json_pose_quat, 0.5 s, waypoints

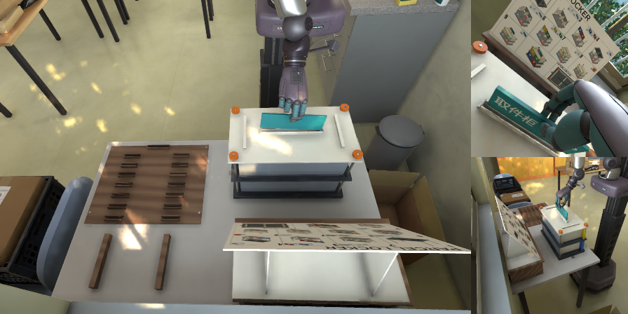R 433 -1 320, 5 -6 -100, 100 2 5, 4, tips 16 38 122, 23 57 124, 6 56 124, -10 43 56, -22 42 51. Base. Camera 999 -123 917, -57 -6 -82, -3 100 -6
{"arm": {"position": [0.433, -0.001, 0.320], "rotation": [0.040, 0.700, 0.713, -0.006], "gripper": 0.004, "thumb": [0.016, 0.038, 0.122], "index": [0.023, 0.057, 0.124], "middle": [0.006, 0.056, 0.124], "ring": [-0.010, 0.043, 0.056], "little": [-0.022, 0.042, 0.051]}, "base": [0.000, 0.000, 0.000]}

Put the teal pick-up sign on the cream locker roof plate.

{"arm": {"position": [0.431, 0.000, 0.308], "rotation": [0.047, 0.696, 0.716, 0.003], "gripper": 0.000, "thumb": [0.016, 0.045, 0.120], "index": [0.023, 0.053, 0.123], "middle": [0.006, 0.052, 0.122], "little": [-0.021, 0.042, 0.051]}}
